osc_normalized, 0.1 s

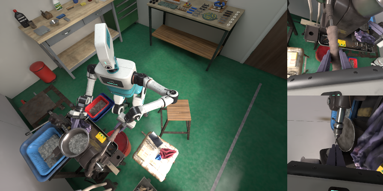R 617 -140 229, 92 -2 -40, -39 15 -91, 1. L 492 189 229, 38 -52 -76, -17 -85 50, 30. Base. Camera 673 532 1175, -47 -22 -85, -32 95 -7

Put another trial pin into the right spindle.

[0.006, 0.008, 0.000, -0.024, 0.017, -0.051, 1.00, 0.000, 0.000, 0.000, 0.000, 0.000, 0.000, 1.00, 0.000, 0.000, 0.000]
